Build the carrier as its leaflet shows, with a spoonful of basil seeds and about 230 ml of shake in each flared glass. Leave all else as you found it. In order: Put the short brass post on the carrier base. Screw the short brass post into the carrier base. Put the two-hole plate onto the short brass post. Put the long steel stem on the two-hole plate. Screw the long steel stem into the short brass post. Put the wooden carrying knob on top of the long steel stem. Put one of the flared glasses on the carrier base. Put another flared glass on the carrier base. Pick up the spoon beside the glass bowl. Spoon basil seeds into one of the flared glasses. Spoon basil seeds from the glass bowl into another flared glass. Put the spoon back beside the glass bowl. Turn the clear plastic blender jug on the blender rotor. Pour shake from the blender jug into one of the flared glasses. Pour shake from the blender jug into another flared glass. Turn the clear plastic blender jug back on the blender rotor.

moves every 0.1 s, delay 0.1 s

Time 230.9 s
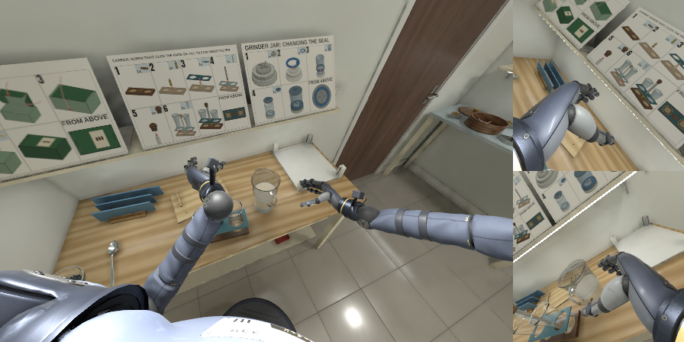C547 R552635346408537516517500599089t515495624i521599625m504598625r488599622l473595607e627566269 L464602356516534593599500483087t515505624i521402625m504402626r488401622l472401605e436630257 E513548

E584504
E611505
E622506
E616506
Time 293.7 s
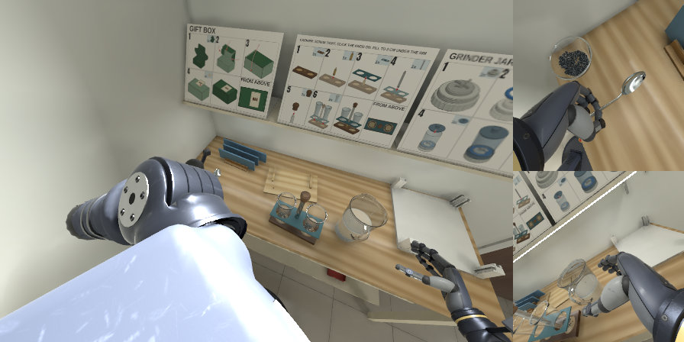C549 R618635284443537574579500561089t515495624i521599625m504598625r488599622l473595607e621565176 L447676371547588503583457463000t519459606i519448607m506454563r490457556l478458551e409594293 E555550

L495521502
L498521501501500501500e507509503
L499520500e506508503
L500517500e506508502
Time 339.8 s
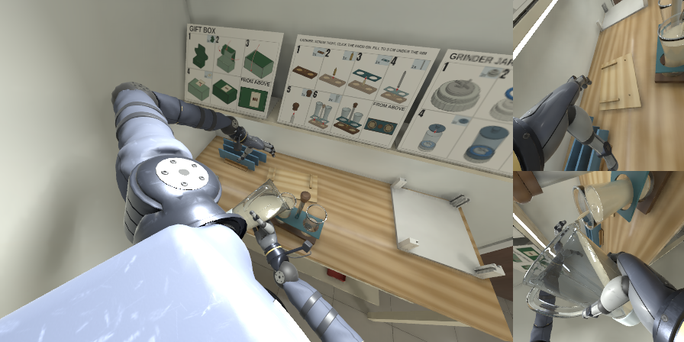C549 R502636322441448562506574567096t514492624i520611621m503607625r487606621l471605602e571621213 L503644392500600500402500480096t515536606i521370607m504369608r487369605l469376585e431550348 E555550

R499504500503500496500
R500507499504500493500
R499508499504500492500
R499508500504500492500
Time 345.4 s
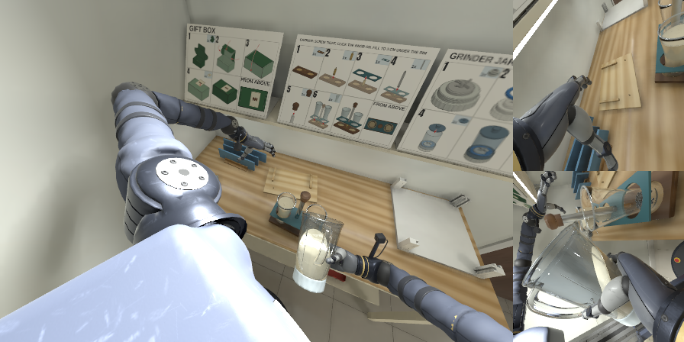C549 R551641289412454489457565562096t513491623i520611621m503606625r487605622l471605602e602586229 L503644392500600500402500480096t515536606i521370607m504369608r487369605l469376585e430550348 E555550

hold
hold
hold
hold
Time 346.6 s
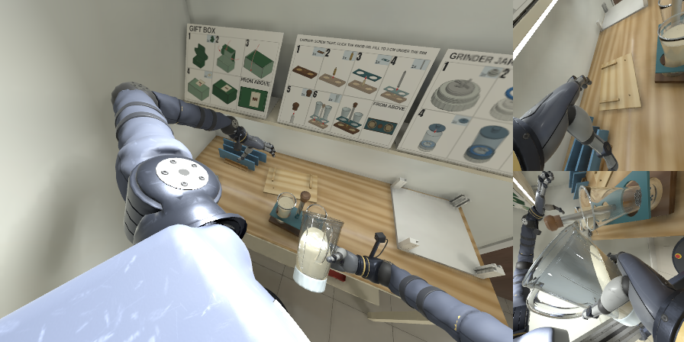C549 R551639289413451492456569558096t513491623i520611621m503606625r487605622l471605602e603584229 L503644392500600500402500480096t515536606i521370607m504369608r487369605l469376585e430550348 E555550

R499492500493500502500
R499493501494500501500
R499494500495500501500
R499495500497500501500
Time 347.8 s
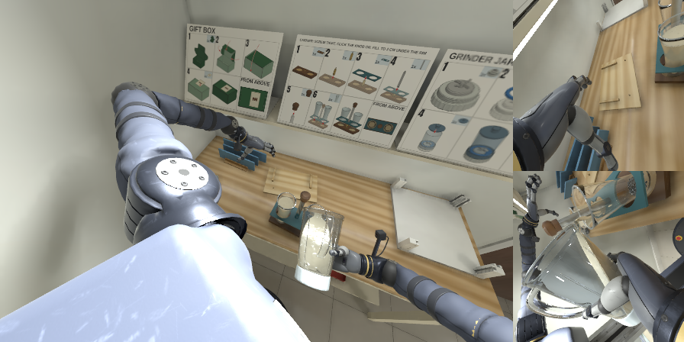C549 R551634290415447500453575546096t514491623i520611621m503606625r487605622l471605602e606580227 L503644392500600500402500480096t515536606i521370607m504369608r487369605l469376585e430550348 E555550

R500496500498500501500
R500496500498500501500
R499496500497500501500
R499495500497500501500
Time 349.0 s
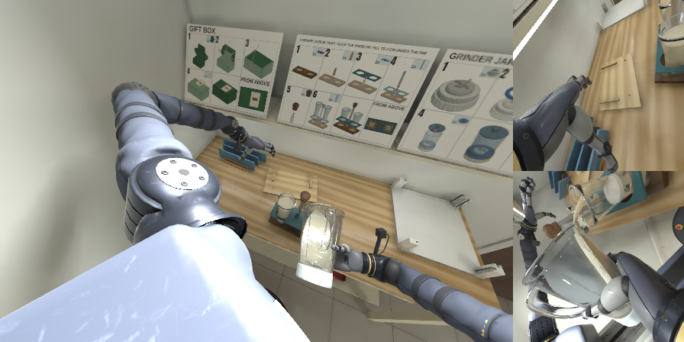C549 R551631291417445506451578539096t514491623i520611621m503606625r487605622l471605602e608577227 L503644392500600500402500480096t515536606i521370607m504369608r487369605l469376585e430550348 E555550

hold
hold
hold
hold
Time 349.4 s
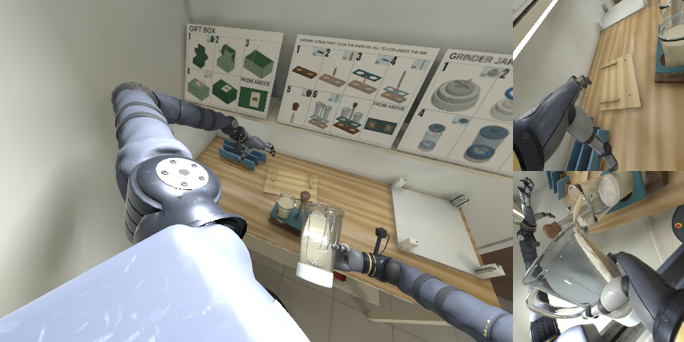C549 R551631291417445506451578538096t514491623i520611621m503606625r487605622l471605602e608576227 L503644392500600500402500480096t515536606i521370607m504369608r487369605l469376585e430550348 E555550

hold
hold
hold
hold
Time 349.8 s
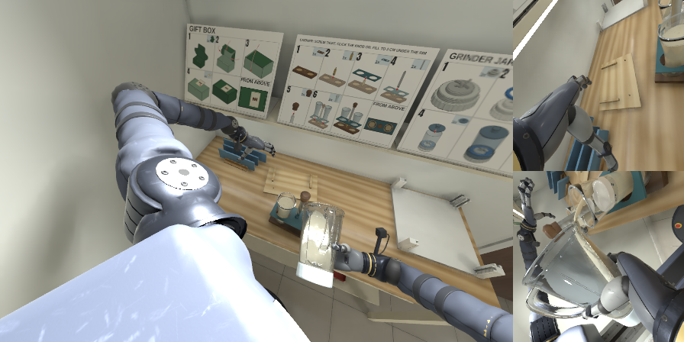C549 R551631291417445506451578538096t514491623i520611621m503606625r487605622l471605602e608576227 L503644392500600500402500480096t515536606i521370607m504369608r487369605l469376585e430550348 E555550

hold
hold
hold
R500498499499500501500
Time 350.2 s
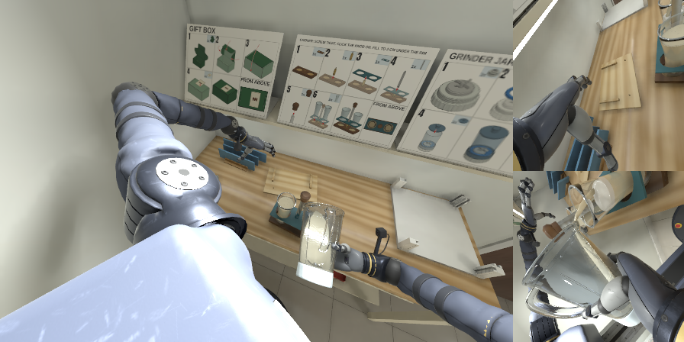C549 R551631291417445506451578538096t514491623i520611621m503606625r487605622l471605602e608576227 L503644392500600500402500480096t515536606i521370607m504369608r487369605l469376585e430550348 E555550

R500497500498500501500
R500496500
R499496500498500500500
R499497500
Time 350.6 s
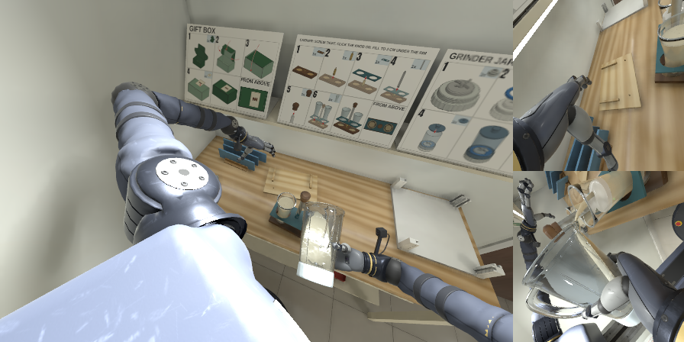C549 R551630291417444508450579536096t514491623i520611621m503606625r487605622l471605602e608576227 L503644392500600500402500480096t515536606i521370607m504369608r487369605l469376585e430550348 E555550

R499497500498500501500
hold
hold
hold
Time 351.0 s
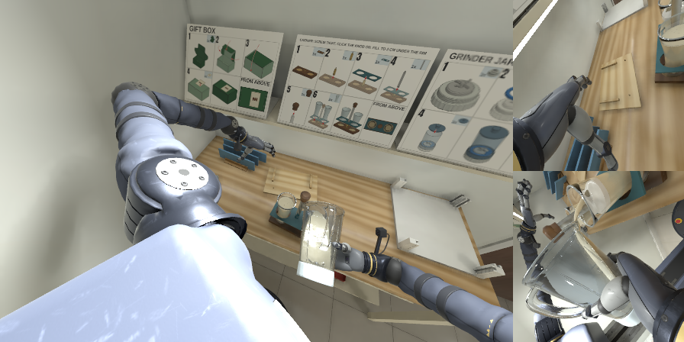C549 R551629292418444509450579535096t514491623i520611621m503606625r487605622l471605602e608575228 L503644392500600500402500480096t515536606i521370607m504369608r487369605l469376585e430550348 E555550

hold
hold
hold
R500497500499500500500
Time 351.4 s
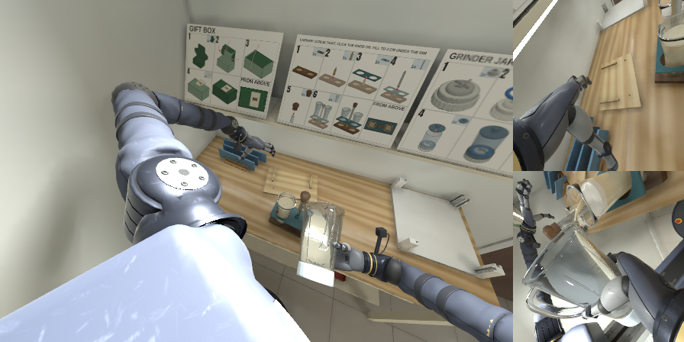C549 R551629291418444508450579535096t514491623i520611621m503606625r487605622l471605602e608575228 L503644392500600500402500480096t515536606i521370607m504369608r487369605l469376585e430550348 E555550

R500497500498500500500
R500497500
hold
hold
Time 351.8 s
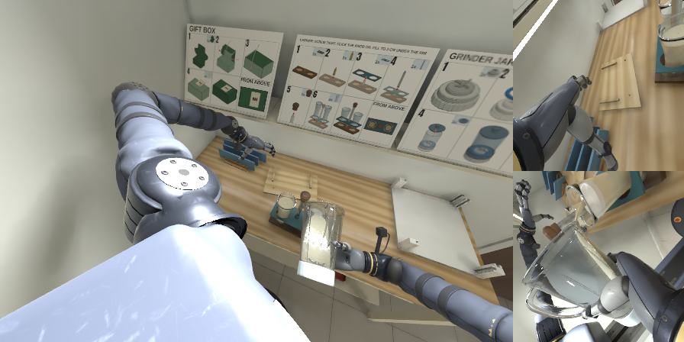C549 R552629292418444509450580534096t514491623i520611621m503606625r487605622l471605602e608574228 L503644392500600500402500480096t515536606i521370607m504369608r487369605l469376585e430550348 E555550

hold
hold
R499499499
R499503499503500499500
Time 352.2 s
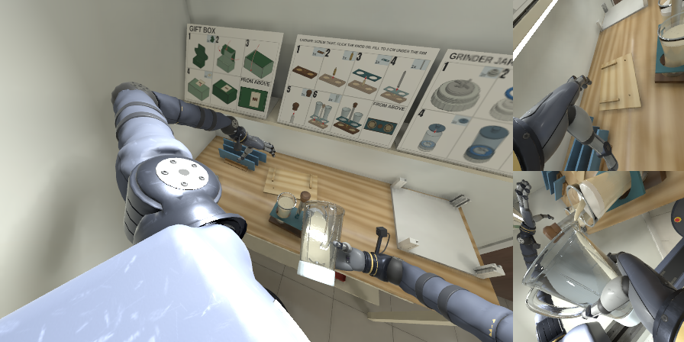C549 R552629292418444509450580534096t514491623i520611621m503606625r487605622l471605602e608574228 L503644392500600500402500480096t515536606i521370607m504369608r487369605l469376585e430550348 E555550

R499506498507500498500
R498507497508500498500
R499507497508500498500
R498508497508500498500
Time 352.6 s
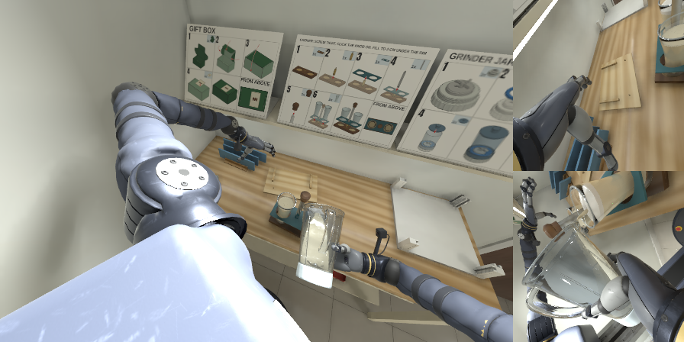C549 R551633291416446503452577543096t515491623i520611621m503606625r487605622l471605602e607578227 L503644392500600500402500480096t515536606i521370607m504369608r487369605l469376585e430550348 E555550

R499507497507500498500
R499504498504500499500
hold
hold
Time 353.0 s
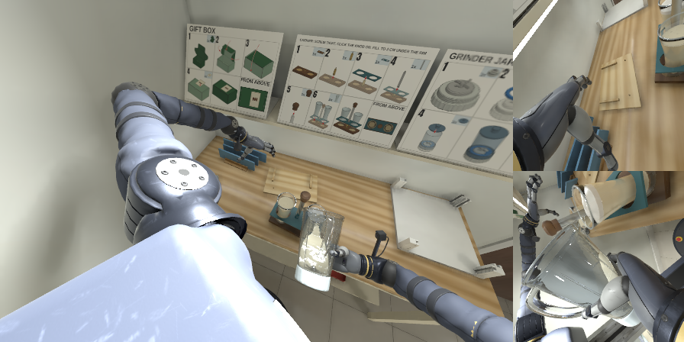C549 R551635290415447499454574548096t514491623i520611621m503606625r487605622l471605602e606581227 L503644392500600500402500480096t515536606i521370607m504369608r487369605l469376585e430550348 E555550

hold
hold
hold
hold
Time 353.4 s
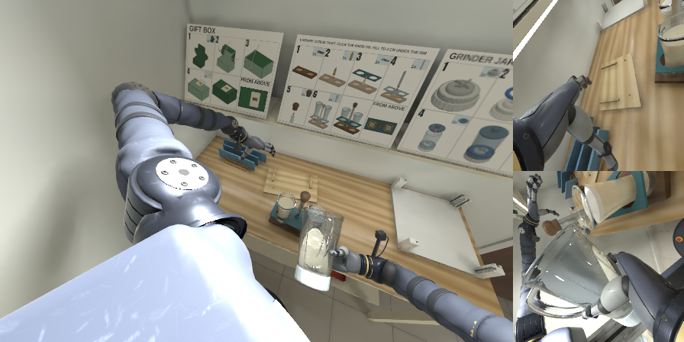C549 R551635290415447499454574548096t515491623i520611621m503606625r487605622l471605602e606581227 L503644392500600500402500480096t515536606i521370607m504369608r487369605l469376585e430550348 E555550

hold
hold
hold
hold
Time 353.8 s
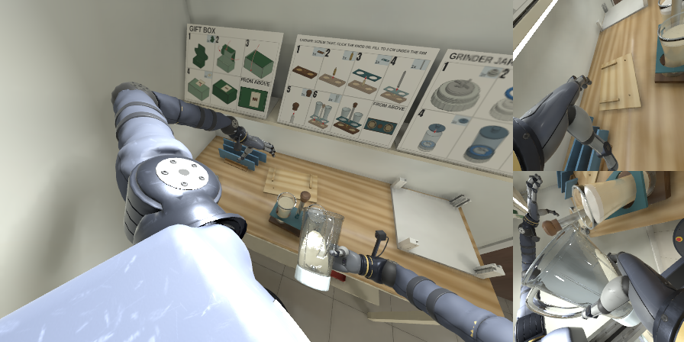C549 R551635290415447499454574548096t514491623i520611621m503606625r487605622l471605602e606581227 L503644392500600500402500480096t515536606i521370607m504369608r487369605l469376585e430550348 E555550

hold
hold
hold
hold
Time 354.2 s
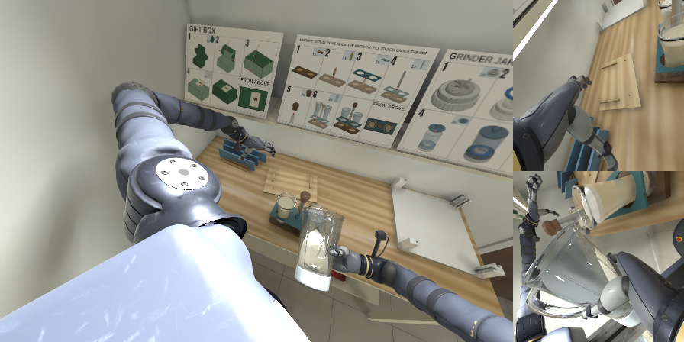C549 R551635290415447499454574548096t514491623i520611621m503606625r487605622l471605602e606581227 L503644392500600500402500480096t515536606i521370607m504369608r487369605l469376585e430550348 E555550

hold
hold
hold
hold
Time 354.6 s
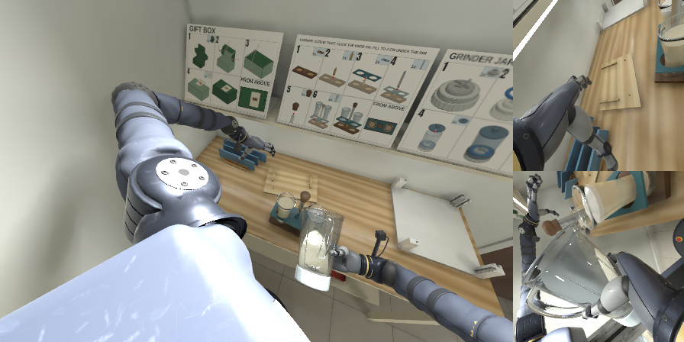C549 R551635290415447499454574548096t514491623i520611621m503606625r487605622l471605602e606581227 L503644392500600500402500480096t515536606i521370607m504369608r487369605l469376585e430550348 E555550

hold
hold
hold
hold
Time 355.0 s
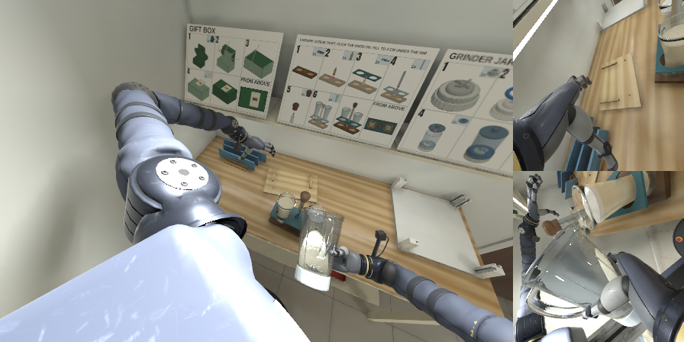C549 R551635290415447499454574548096t514491623i520611621m503606625r487605622l471605602e606581227 L503644392500600500402500480096t515536606i521370607m504369608r487369605l469376585e430550348 E555550

hold
hold
hold
hold
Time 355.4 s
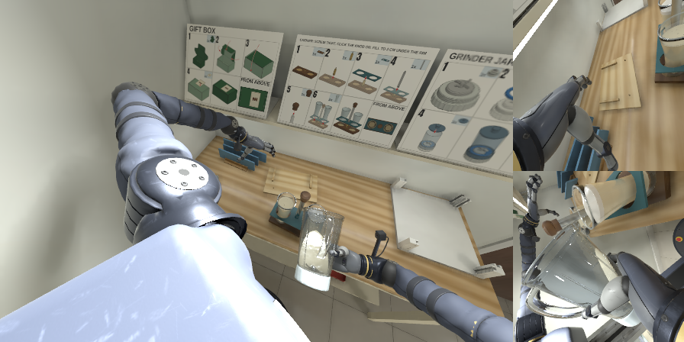C549 R551635290415447499454574548096t514491623i520611621m503606625r487605622l471605602e606581227 L503644392500600500402500480096t515536606i521370607m504369608r487369605l469376585e430550348 E555550

hold
hold
hold
hold
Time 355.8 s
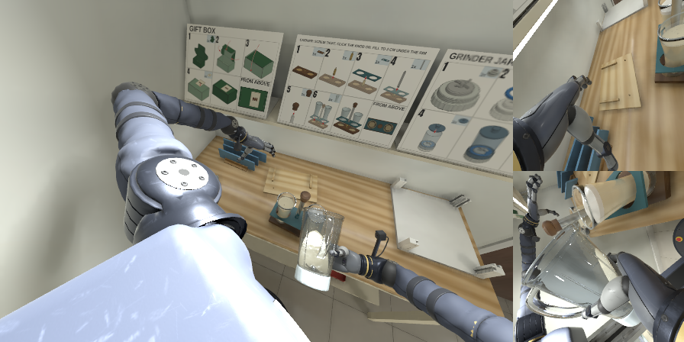C549 R551635290415447499454574548096t514491623i520611621m503606625r487605622l471605602e606581227 L503644392500600500402500480096t515536606i521370607m504369608r487369605l469376585e430550348 E555550

hold
hold
hold
hold
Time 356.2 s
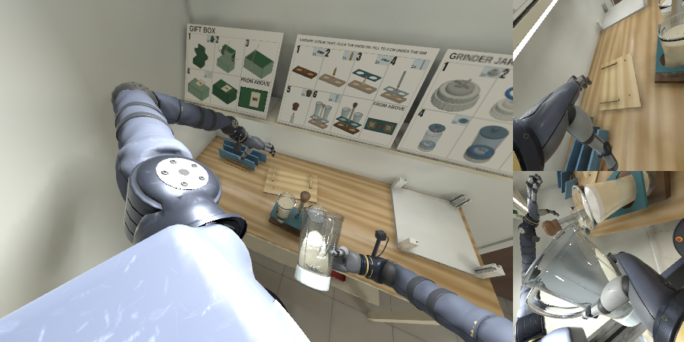C549 R551635290415447499454574548096t514491623i520611621m503606625r487605622l471605602e606581227 L503644392500600500402500480096t515536606i521370607m504369608r487369605l469376585e430550348 E555550

hold
hold
hold
hold
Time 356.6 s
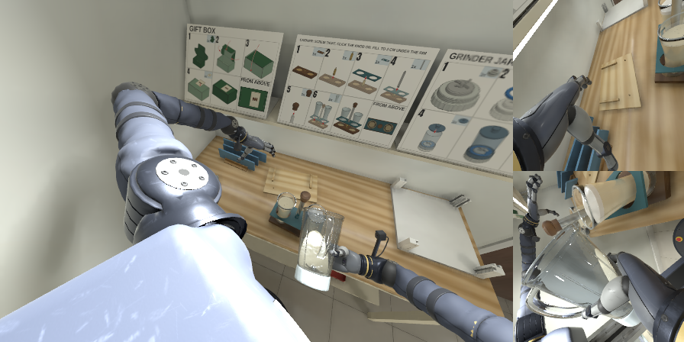C549 R551635290415447499454574548096t514491623i520611621m503606625r487605622l471605602e606581227 L503644392500600500402500480096t515536606i521370607m504369608r487369605l469376585e430550348 E555550

hold
hold
hold
hold
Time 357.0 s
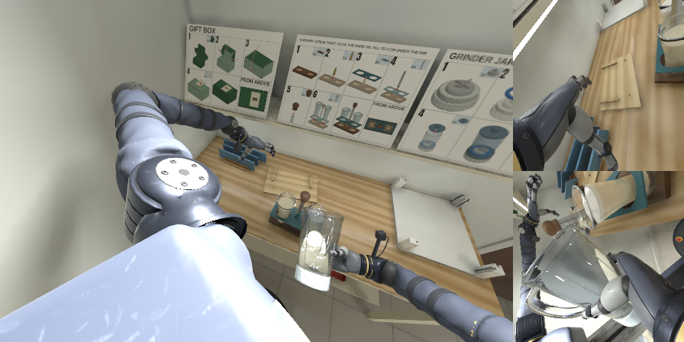C549 R551635290415447499454574548096t514491623i520611621m503606625r487605622l471605602e606581227 L503644392500600500402500480096t515536606i521370607m504369608r487369605l469376585e430550348 E555550

hold
R499499499501500499500
R499500498503500499500
R499501498505500499500
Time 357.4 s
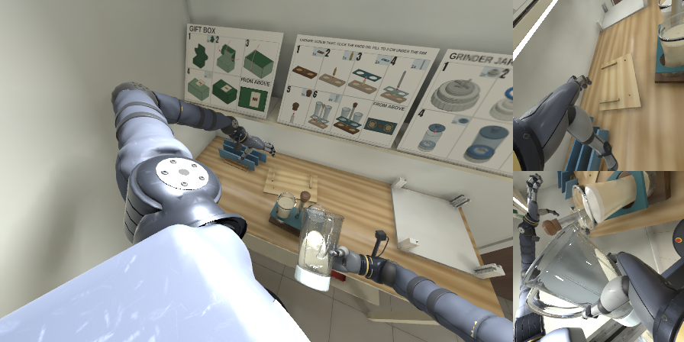C549 R551635289414448498454573551096t514491623i520611621m503606625r487605622l471605602e606581227 L503644392500600500402500480096t515536606i521370607m504369608r487369605l469376585e430550348 E555550

R499502497507500498500
R498503496510500497500
R499504496511501496500
R501503497510503496500
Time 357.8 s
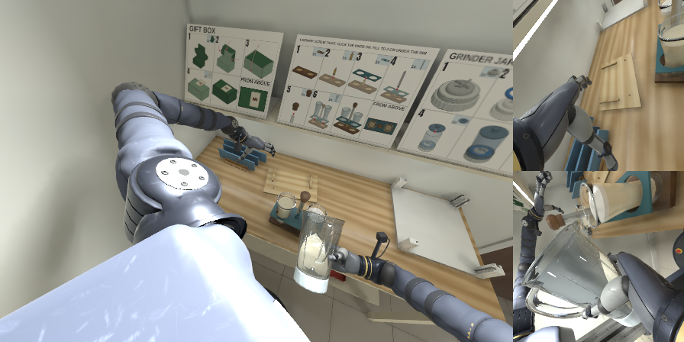C549 R550637288412452492457568560096t514491623i520611621m503606625r487605622l471605602e605583226 L503644392500600500402500480096t515536606i521370607m504369608r487369605l469376585e430550348 E555550

R503501498508506496500
R505500499505509497500
R507499500503512497500
R509498501502514497500
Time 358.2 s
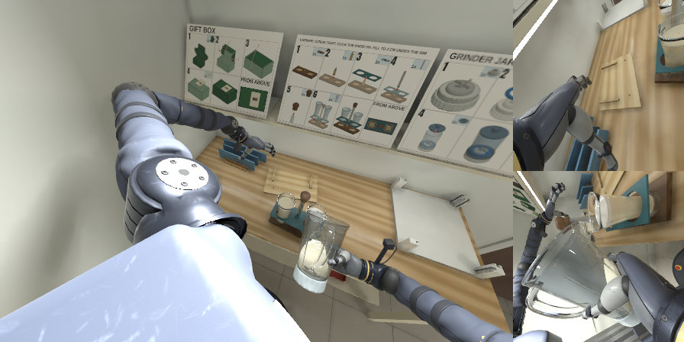C549 R553638288409458501472563572096t514491623i520611621m503606625r487605622l471605602e609584220 L503644392500600500402500480096t515536606i521370607m504369608r487369605l469376585e430550348 E555550

R510498501501515496500
R509498502501515496500
R509498502501515497500
R509497502501515497500
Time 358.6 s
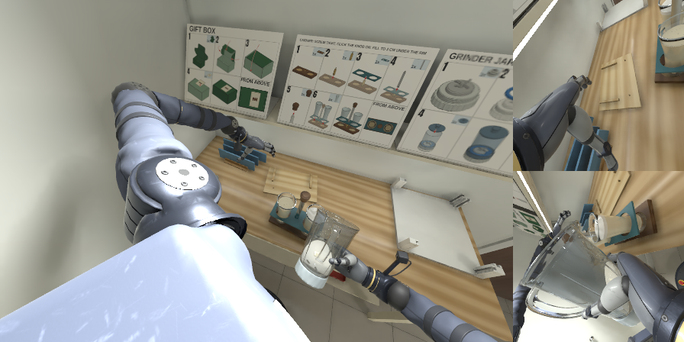C549 R557638290409463519490563577096t514491623i520611621m503606625r487605622l471605602e613583209 L503644392500600500402500480096t515536606i521370607m504369608r487369605l469376585e430550348 E555550

R509498502501516497500
R508498502501516497500
R508498502501515497500
R510497502501515496500
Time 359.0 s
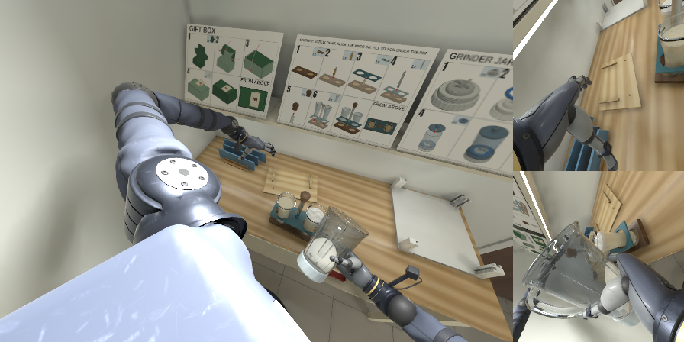C549 R561638292414467539511561578096t514491623i520611621m503606625r487605622l471605602e614586198 L503644392500600500402500480096t515536606i521370607m504369608r487369605l469376585e430550348 E555550

R512499502501515496500
R514500502500514494500
R517501502499513492500
R521501502499511491500
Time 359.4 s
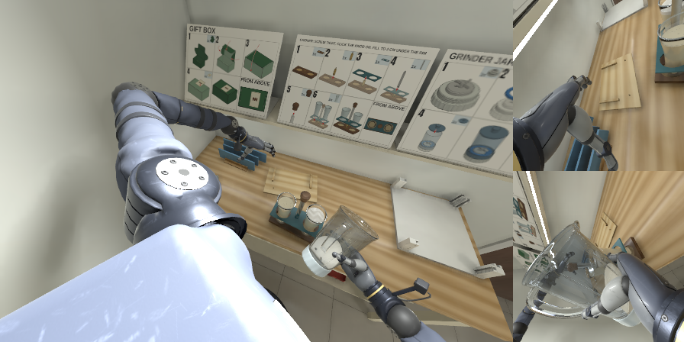C549 R568639294421474556533559574096t514491623i520611621m503606625r487605622l471605602e612591187 L503644392500600500402500480096t515536606i521370607m504369608r487369605l469376585e430550348 E555550

R523503502499510490500
R523502505500510489500
R522503507500509489500
R523503511501509489500
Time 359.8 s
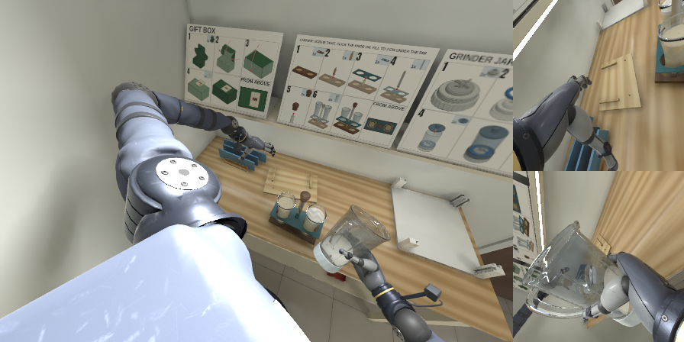C549 R579641297428489568555551567096t514491623i520611621m503606625r487605622l471605602e609595181 L503644392500600500402500480096t515536606i521370607m504369608r487369605l469376585e430550348 E555550

R524503514502509488500
R525503517503509488500
R526503520504508488500
R526504521504508487500
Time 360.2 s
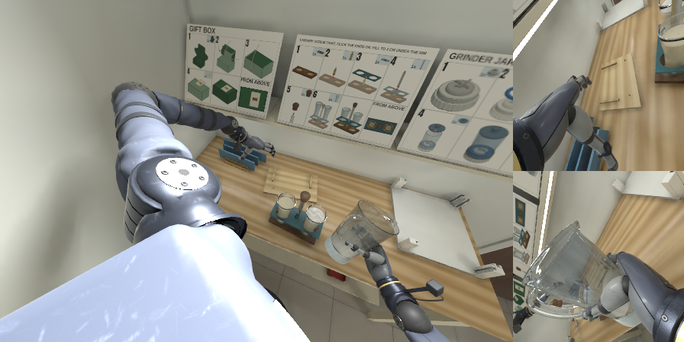C549 R590643304434497575569538562096t514491623i520611621m503606625r487605622l471605602e604602182 L503644392500600500402500480096t515536606i521370607m504369608r487369605l469376585e430550348 E555550

R524504521504509487500
R520507519504511488500t503548501i500473507r501495501l501497502
R516508518504512489500
R511510516504513490500
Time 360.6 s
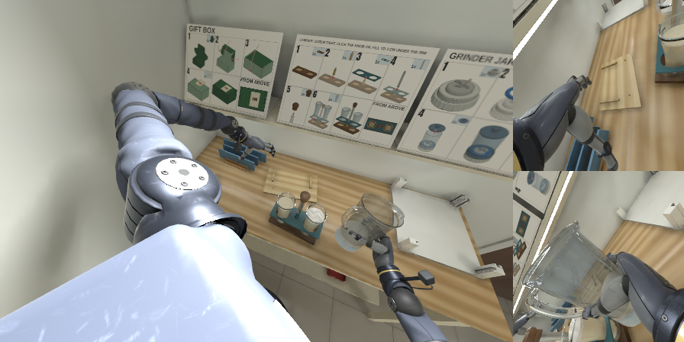C549 R600647314448503586585518550096t514490623i520612621m503606625r487605622l472604602e594612188 L503644392500600500402500480096t515536606i521370607m504369608r487369605l469376585e430550348 E555550

R508512515505515491500l500499501
R506514515505516492500
R505515514505516493500e460519527
R503514512504514494500e472510527
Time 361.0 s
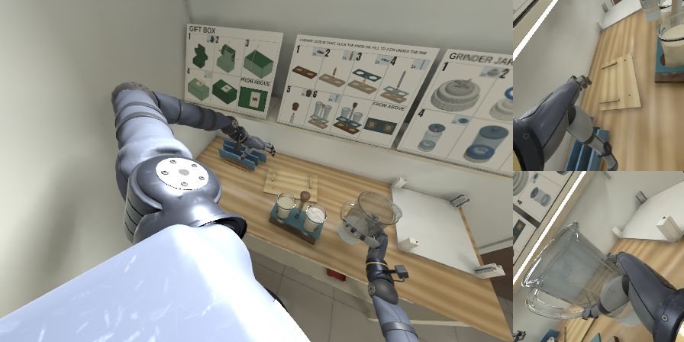C549 R604653320466502594594506533096t514490623i520611621m503605625r487605622l471604602e577622197 L503644392500600500402500480096t515536606i521370607m504369608r487369605l469376585e430550348 E555550

R502514510503511495500e482504526
R501513507502507496500e490501522
R500512504501504498500e495499517
R500511501e498499513
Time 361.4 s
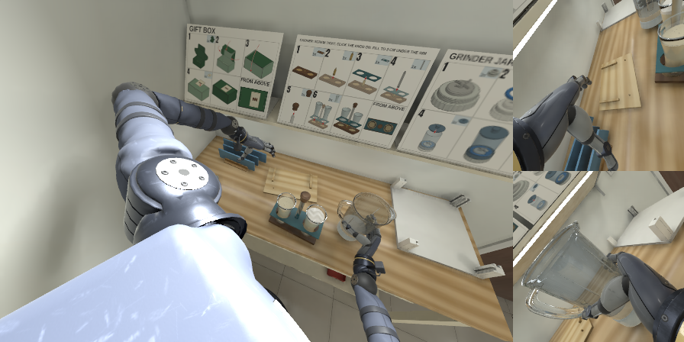C549 R605660323478501598598499522096t514490623i520611621m503605625r487605622l471604602e572623206 L503645392500600500402500480096t515536606i521370607m504369608r487369605l469376585e430550348 E555550

R499511500e499498512
R499510500e500498511
R499507500e500498509
R500504499e500500505
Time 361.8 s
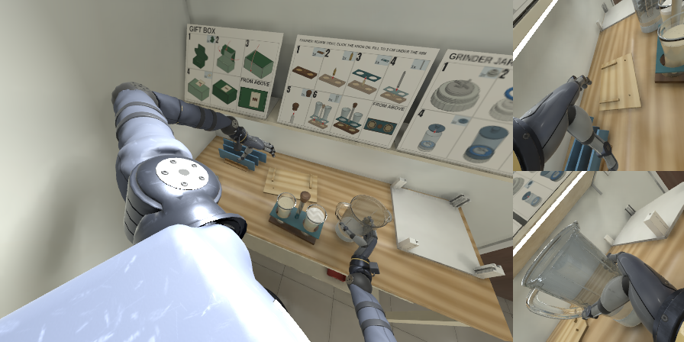C549 R605665323478501598598499522096t514490623i520611621m503605625r487605622l471604602e572622210 L503645392500600500402500480096t515536606i521370607m504369608r487369605l469376585e430550348 E555550

R500502499e500501503
hold
hold
hold
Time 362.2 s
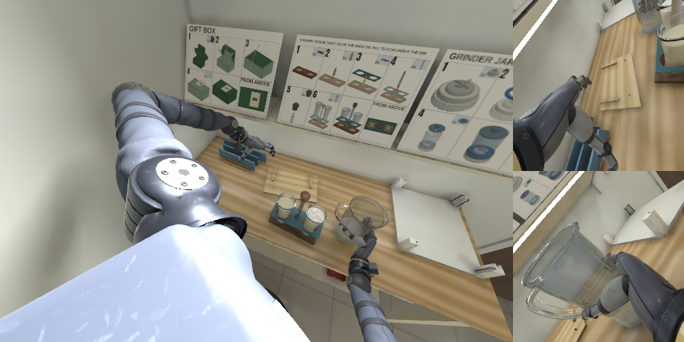C549 R605665323478501598598499522096t515490623i520611621m503605625r487605622l471604602e572622211 L503644392500600500402500480096t515536606i521370607m504369608r487369605l469376585e430550348 E555550

hold
hold
R500500500501500500500t501525504i500486505m501491501r500498500
Rt500499500i500500501m500499500r499500500l500501500
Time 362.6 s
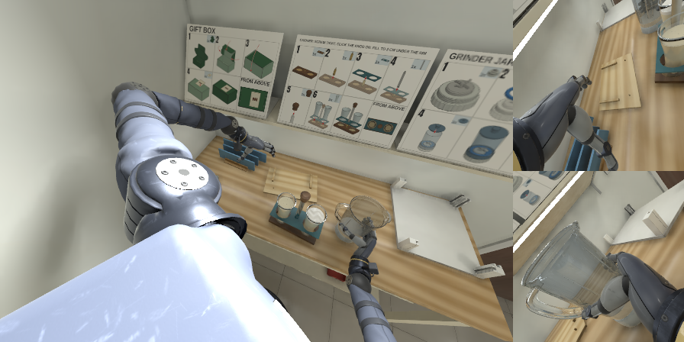C549 R605665323478501598598499522096t515489623i521612621m503605625r487604622l471604602e572621211 L503644392500600500402500480096t515536606i521370607m504369608r487369605l469376585e430550348 E555550

Rt500499500i500501499m500502500r500502500l500501499
R499500499t500499500i500501499m500503499r500503499l500502499
Rt500501500i500503497m500505498r501505498l500504497
Rt501498499i500506495m500508496r500508495l500507495
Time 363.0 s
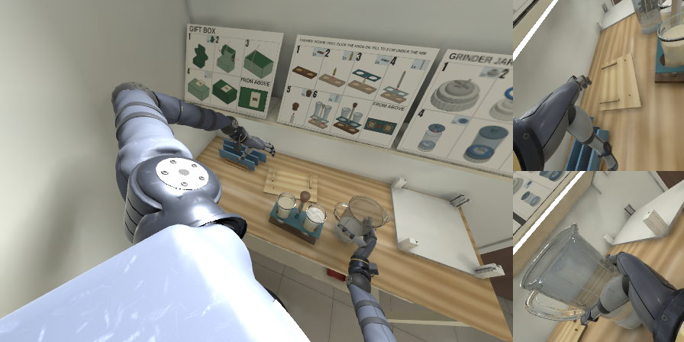C549 R605665323478500598598499522096t514483621i521616620m503609624r487608621l472607601e572621211 L503644392500600500402500480096t515536606i521370607m504369608r487369605l469376585e430550348 E555550

Rt501490494i500514487m501514491r501513492l500511491
Rt501479485i501517482m501516488r500520485l498515486
Rt500482486i501512486r501516488
Rt498490491i500504495m501510492r500510492
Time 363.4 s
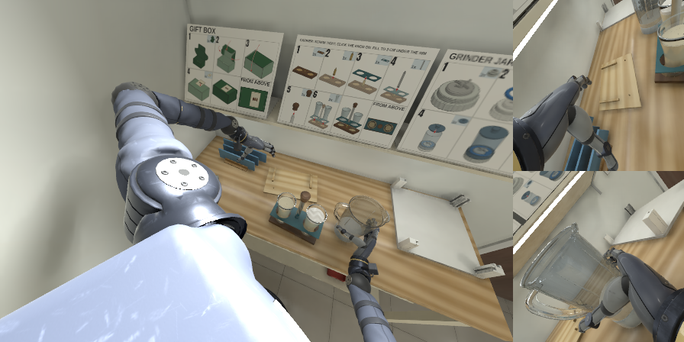C549 R605665323478500598598499522096t516467611i521632604m503626612r487628607l471619590e572621211 L503644392500600500402500480096t515536606i521370607m504369608r487369605l469376585e431550348 E555550

Rt499494494i500499502r500504497l499504496
Rt500499497l499504496
R500500500r500501499l499504495
Rl499504495
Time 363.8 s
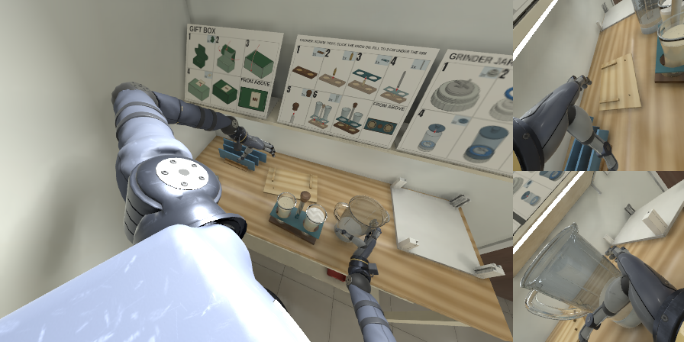C549 R605665323478500598598499522096t515464606i521630606m504630608r487631605l470622587e572621211 L503644392500600500402500480096t515536606i521370607m504369608r487369605l469376585e431550348 E555550

hold
hold
hold
hold
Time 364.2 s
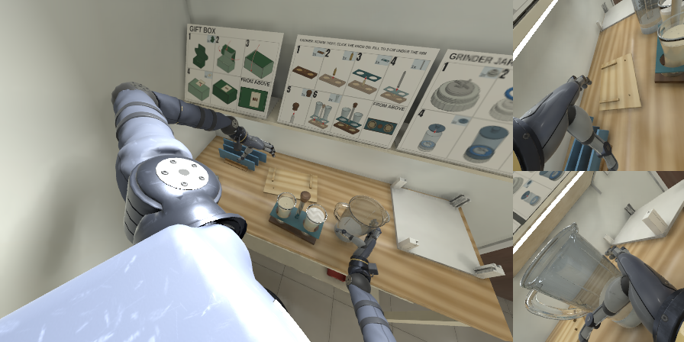C549 R605665323478500598598499522096t515464606i521630607m504630608r487631604l469625584e572621212 L503644392500600500402500480096t515536606i521370607m504369608r487369605l469376585e431550348 E555550

R501500501
hold
R500500500
hold
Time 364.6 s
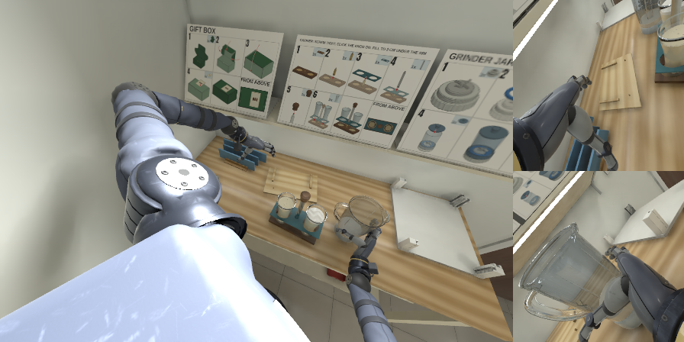C549 R605665323478500598598499522096t515464606i521630607m504630608r487631604l469625584e572621212 L503644392500600500402500480096t515536606i521370607m504369608r487369605l469376585e431550348 E555550

hold
R501500496 L502497495
R501500492 L505493490500499500500
R502499484 L508489483500498500500
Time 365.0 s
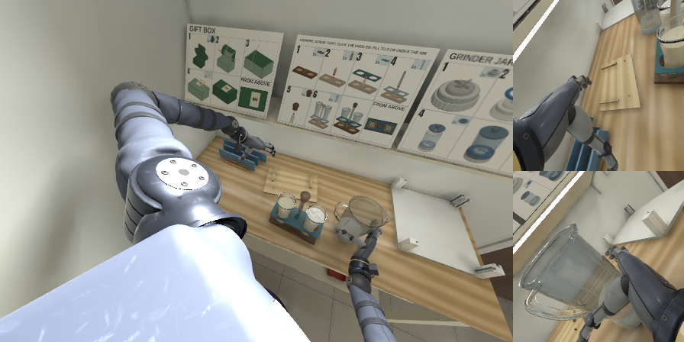C549 R605666322478500598598499522096t515464606i521630607m504630608r487631604l469625584e572622210 L504643390500600500402500480096t515536606i521370607m504369608r487369605l469376585e430549347 E555550

R504498477 L511484476500498500500
R506498469 L515478468500497500500
R507497465 L518474461500497500500e487492491
R511495461 L519474460500497500500
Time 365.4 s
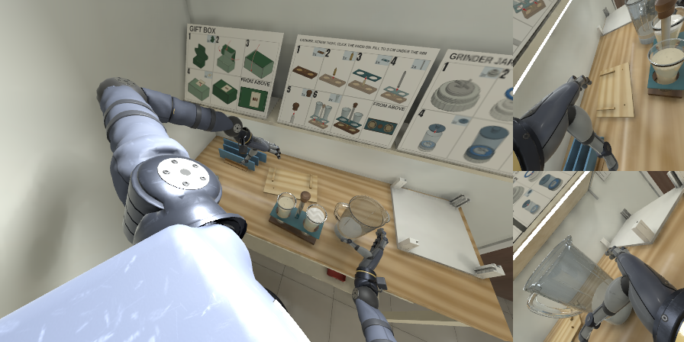C549 R608665310478501598598499522096t515464606i521630607m504630608r487631604l469625584e574624196 L510635377500600500403500476096t515536606i521370607m504369608r487369605l469376585e425546344 E555550

R515494458 L519475462500496500500
R518493458 L519475461499496500500
R520492459 L520473460499496499500
R520491460 L522474459500496500500
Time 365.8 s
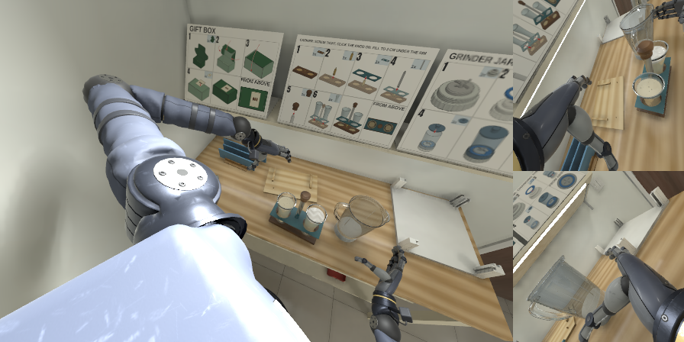C549 R615662292478501598598499522096t515464606i521630607m504630608r487631604l469625584e579621178 L519623360500600500404500470096t515536606i521370607m504369608r487369605l469376585e423544342 E555550

R520491461 L524477460500495500500
R518493466 L528481464499495500500
R515495472 L531486468499495500500
R510496482 L536490470500495500500
